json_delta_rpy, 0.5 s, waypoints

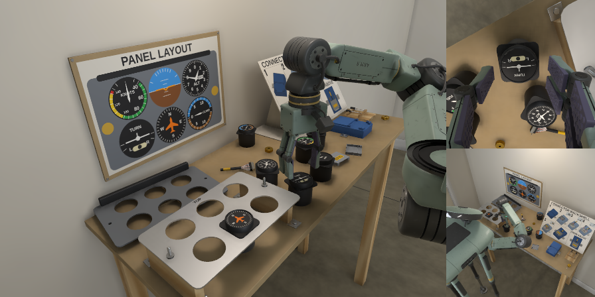R 495 -2 102, 0 0 -100, 44 90 0, 65. Base. Camera 198 537 459, 64 -63 -45, -72 -68 -7

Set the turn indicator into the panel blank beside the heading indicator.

{"arm": {"position": {"x": -0.4, "y": -2.2, "z": -29.8}, "rotation": {"roll": -0.3, "pitch": -0.1, "yaw": 0.0}}, "base": {"forward": -0.1, "left": -0.1, "turn_left": 0.0}}
